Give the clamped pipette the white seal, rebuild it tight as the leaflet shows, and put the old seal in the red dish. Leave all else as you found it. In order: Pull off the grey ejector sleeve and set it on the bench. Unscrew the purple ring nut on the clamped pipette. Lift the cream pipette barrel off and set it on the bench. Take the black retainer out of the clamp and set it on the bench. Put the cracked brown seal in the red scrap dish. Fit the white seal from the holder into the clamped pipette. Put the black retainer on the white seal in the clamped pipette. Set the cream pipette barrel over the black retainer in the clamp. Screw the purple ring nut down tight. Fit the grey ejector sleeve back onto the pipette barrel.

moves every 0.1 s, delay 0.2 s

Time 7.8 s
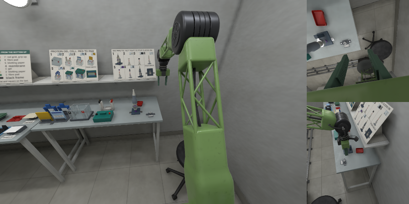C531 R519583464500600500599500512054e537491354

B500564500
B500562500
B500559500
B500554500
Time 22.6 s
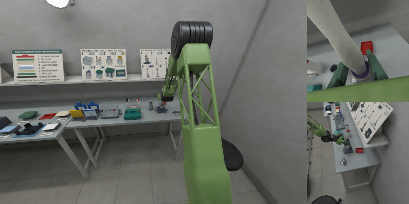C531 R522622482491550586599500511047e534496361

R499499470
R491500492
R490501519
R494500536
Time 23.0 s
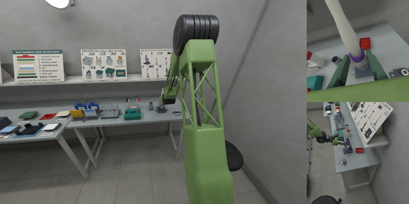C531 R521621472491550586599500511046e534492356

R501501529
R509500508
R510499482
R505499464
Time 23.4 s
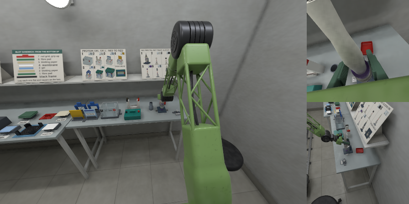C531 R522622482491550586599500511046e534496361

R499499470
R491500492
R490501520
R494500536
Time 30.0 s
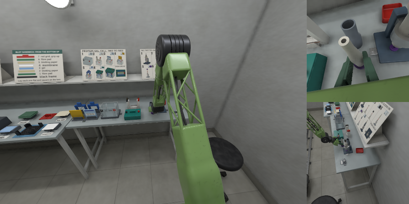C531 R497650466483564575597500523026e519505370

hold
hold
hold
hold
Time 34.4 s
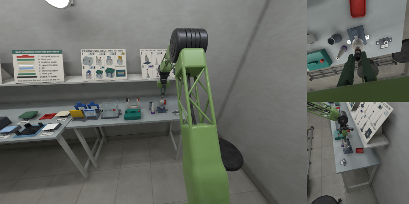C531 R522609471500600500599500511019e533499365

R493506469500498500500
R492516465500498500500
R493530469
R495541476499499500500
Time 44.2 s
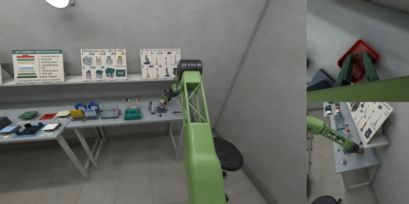C531 R524657513453579540564500577029e550533399

hold
R500491500
R501481499499500500505
R504472496498503499500
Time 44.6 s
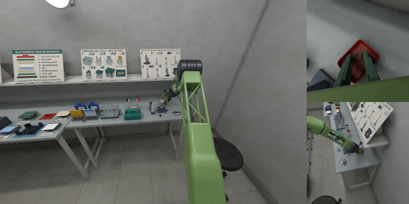C531 R524655513453579540564500577029e550532398

R507471492497506498500
R512478484494510496500
R517491480491513494500
R519498477490515493500
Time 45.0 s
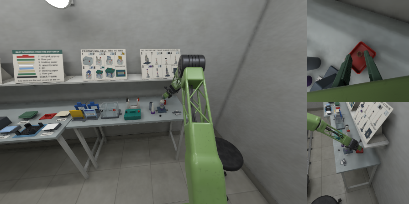C531 R527644509459582539571502571034e550523392

R519499477491516493500
R519500475491515493500
R519501475490515494500
R520501474490515494500
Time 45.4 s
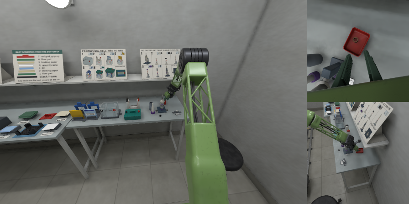C531 R536643499476591535585503552034e548516385

R520501473490515494500
R520502471489516495500
R521504470489516496500
R522505467489515497500
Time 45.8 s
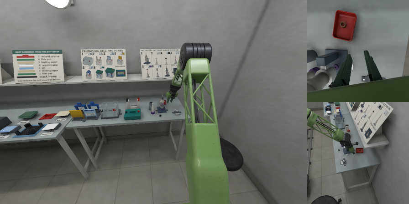C531 R545644487490596525595502530034e548512380

R523504465489515498500
R523505465488516498500
R522506466489515498500
R517505472491512499500
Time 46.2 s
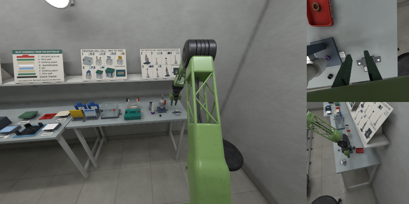C531 R555646472498599510600501506034e551509377

R513504479493509499500
R507502489496505499500
R502500497
hold
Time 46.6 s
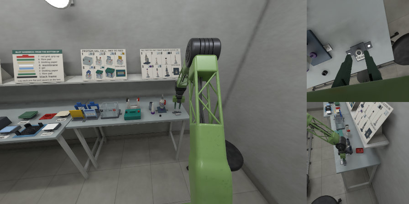C531 R560647463500600500600500492034e554508376

hold
R500504500
R499509500
R499514500
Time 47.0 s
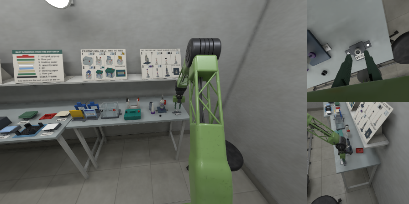C531 R561648463500600500600500492034e554508377

R500515500
R501514500
R500510499
R500505499
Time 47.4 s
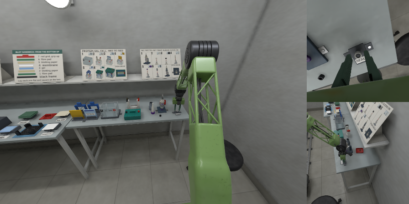C531 R561654463500600500600500492034e554511379

hold
hold
R500500501500500500482
hold
hold
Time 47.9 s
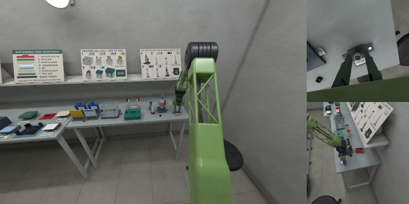C531 R561655463500600500600500492034e554512380

hold
hold
hold
R500500500500500500495
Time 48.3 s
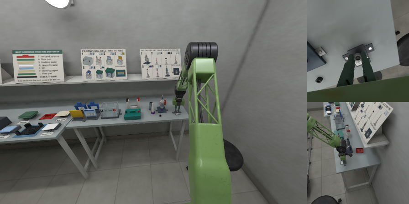C531 R561655463500600500600500492020e554512380

hold
hold
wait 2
R500493500
R499485500
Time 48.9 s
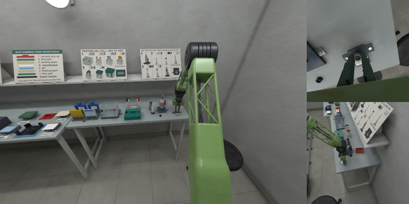C531 R561655463500600500600500492019e554512380

R496475500
R492469502500499500500
R486462503500498500500
R482458504500497500500
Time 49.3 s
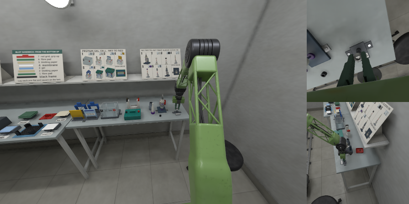C531 R558643464500600500600500493019e553507375

R478457505499497500500
R476458506499497501500
R474460506500496501500
R472461506500496500500
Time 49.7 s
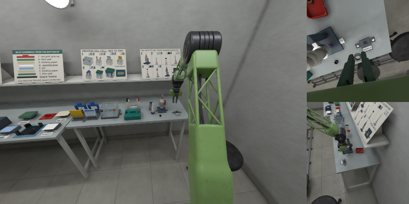C531 R550627465500600499600500497019e547501368

R469465507500496500500
R466470508500495500500
R462482508500495500500
R461495509500495500500
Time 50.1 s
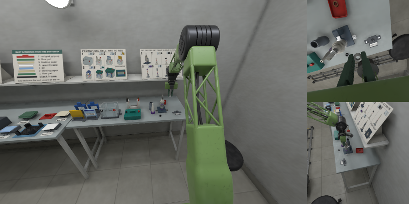C531 R536611469500600500600500504019e540498364

R470500507500496500500
R480501504500497501500
R491500502
hold
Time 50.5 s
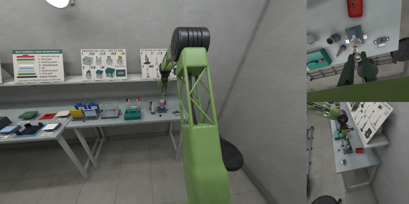C531 R523609471500600500599500510019e534500366

R500500500
hold
R500501500
R500505499
R500510500
R500514500
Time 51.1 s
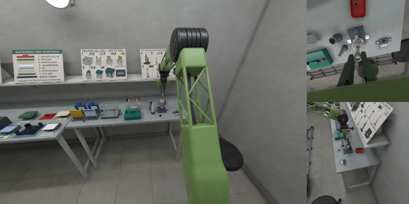C531 R522610472499600500599501511019e533500367

R500516500
R500517500
R500516500
R500509500
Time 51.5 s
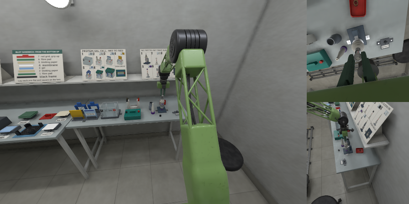C531 R522616471499600500599501511019e533502369

R500502500
hold
hold
R500500500500500500510
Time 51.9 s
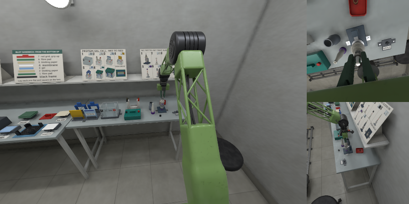C531 R522619471500600500599501511019e533503370

R500500500500500499509
hold
hold
hold
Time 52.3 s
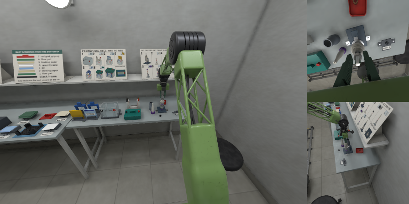C531 R522619471500600500599500511028e533503370

hold
R500492500
R500483500500500501505
R500474498
R499473494
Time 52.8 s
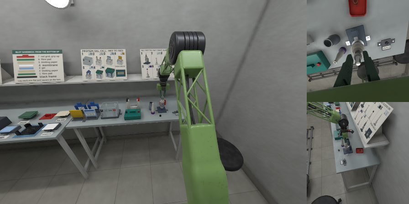C531 R522617471500600500599500511029e533501368

R496481481500499500500
R493494470500498500500
R492511465500498499500
R493525465
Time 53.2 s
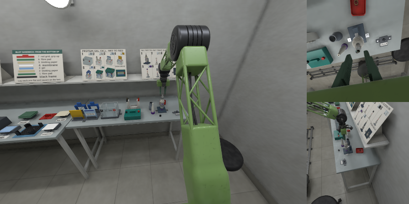C531 R521608466499600500599501512033e533495360

R494538472500499500500
R495546479
R496551486499499500500
R498551490
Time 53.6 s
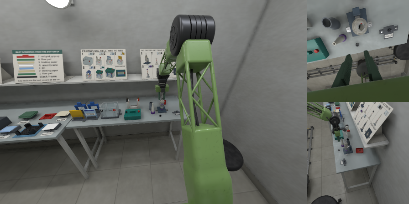C531 R518621452500600500599500514033e531494358

R499551494
R499548497
R500536499
R500522500
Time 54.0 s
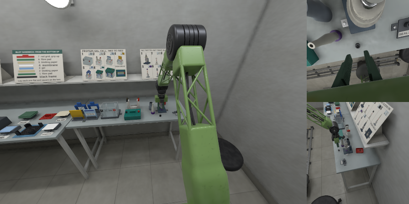C531 R517643448500600500599500514033e529501367

R500510500
R500503500
hold
hold
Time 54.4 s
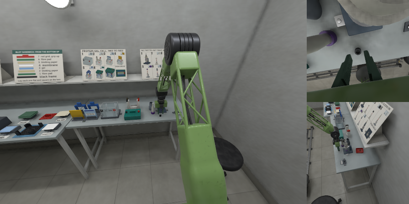C531 R517652448500600500599500514033e528504371

R500504500
R500509500
R500513501
R500515501
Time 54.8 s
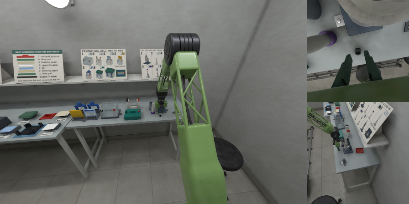C531 R517654448500600500599500514033e528505372

R500514500
R500510500
R500504500
R500502500
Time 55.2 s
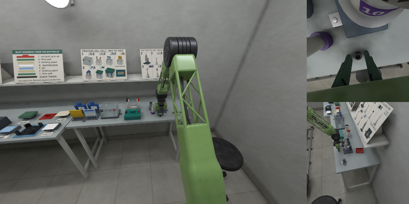C531 R517659448500600499599500514033e528508375

hold
R500500500500500500482
hold
hold
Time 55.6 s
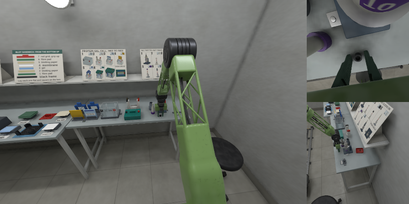C531 R517660448500600500599500514033e528508375

hold
hold
R500500500500500500495
hold
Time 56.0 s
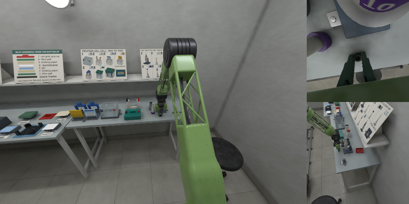C531 R517660448500600500599500514020e528508375

hold
R500493500
R500485500
R500475500
